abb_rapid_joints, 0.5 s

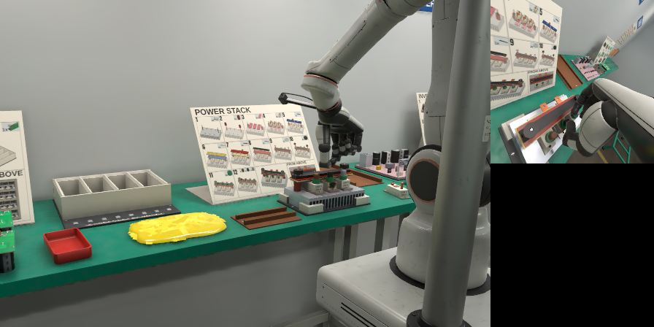R joints 4 0 125 -65 53 79, 537 -144 112, 1 -4 -100, 46 -89 4, 5, tips 24 48 155, 25 86 157, 9 62 106, -14 57 94, -30 56 85. Torso joints 428. Base. Camera -399 670 398, 85 -48 -22, -49 -87 2
MoveAbsJ [3.6,-0.3,125.5,-64.8,52.7,79.3], vmax, fine, tool0;
g_MoveTo 5.2;
Set_thumb [24.5,47.5,154.8];
Set_index [25.3,86.2,156.6];
Set_middle [8.8,61.9,105.7];
Set_ring [-14.0,56.9,94.1];
Set_little [-30.3,55.5,85.0];
Set_torso [427.8];
Set_base [0.0,0.0,0.0];

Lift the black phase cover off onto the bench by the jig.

MoveAbsJ [3.6,0.8,127.2,-66.6,50.5,83.4], vmax, fine, tool0;
g_MoveTo 5.4;
Set_thumb [24.4,47.6,154.8];
Set_index [24.6,86.4,156.9];
Set_middle [8.6,61.9,106.0];
Set_ring [-14.1,56.8,94.2];
Set_little [-29.9,55.5,85.2];
